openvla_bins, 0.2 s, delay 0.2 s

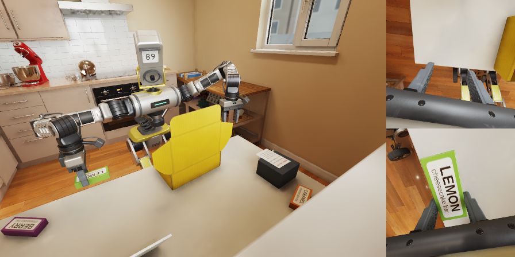R -391 180 630, 4 89 45, 48 38 -79, 47. L 191 -37 898, 4 89 46, -92 21 -33, 62. Base. Camera 1309, -3 -89 -45

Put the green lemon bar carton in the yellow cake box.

169 119 133 130 187 158 86 128 128 128 128 128 128 144 128 128 128
